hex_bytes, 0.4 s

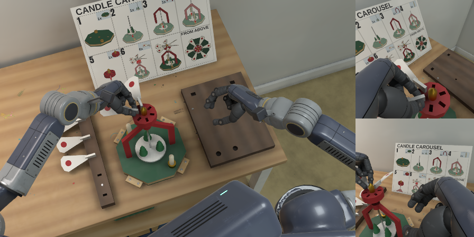R 85 1041 524, -67 74 -12, -32 -14 94, 29, tips 15 25 124, 24 69 125, 6 69 125, -10 40 66, -21 39 59. L -127 1079 554, 55 83 -13, -13 -7 -99, 0, tips 16 -38 125, 16 -55 126, 7 -44 68, -10 -42 60, -22 -40 55. Base. Camera 1307, -1 90 44, 100 1 0

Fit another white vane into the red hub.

800800800800800800B0B80080080080080080080080080080080080080080080081279E80C6457FCAAEFF7800800800800800800800800800800800800800800800800800800
